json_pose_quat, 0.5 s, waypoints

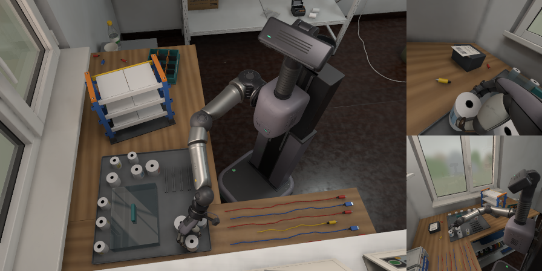R 633 165 75, 10 43 -90, 98 -22 0, 44, tips 13 11 104, 20 68 105, 5 67 105, -8 34 52. Base. Camera 753 392 1207, -34 -43 -84, -79 62 0
{"arm": {"position": [0.633, 0.165, 0.075], "rotation": [0.140, -0.762, -0.608, -0.176], "gripper": 0.044, "thumb": [0.013, 0.011, 0.104], "index": [0.020, 0.068, 0.105], "middle": [0.005, 0.067, 0.105], "ring": [-0.008, 0.034, 0.052]}, "base": [0.000, 0.000, 0.000]}

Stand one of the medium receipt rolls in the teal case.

{"arm": {"position": [0.627, 0.158, 0.208], "rotation": [0.139, -0.766, -0.602, -0.177], "gripper": 0.029, "thumb": [0.014, 0.028, 0.102], "index": [0.019, 0.059, 0.104], "middle": [0.005, 0.057, 0.103], "ring": [-0.008, 0.034, 0.049]}}
